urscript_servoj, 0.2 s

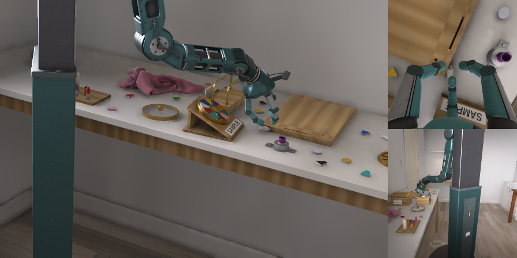R joints -12 5 78 34 -32 116, 533 109 49, 42 -4 -91, -62 -74 -25, 33, tips 0 -24 153, 21 12 152, -22 13 153. Torso joints 809. Base. Camera -106 -1676 761, 20 90 -38, 98 -18 9
servoj([-0.2067, 0.0838, 1.3691, 0.5881, -0.5500, 2.0225])
rq_move(199)
set_thumb([0.000, -0.024, 0.153])
set_index([0.021, 0.012, 0.152])
set_middle([-0.022, 0.013, 0.153])
set_torso([0.809])
set_base([0.000, 0.000, 0.0000])

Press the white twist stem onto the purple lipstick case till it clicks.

servoj([-0.2378, 0.1031, 1.3263, 0.5714, -0.5134, 2.0477])
set_index([0.021, 0.012, 0.153])
set_middle([-0.022, 0.012, 0.153])
set_base([0.000, 0.000, -0.0004])
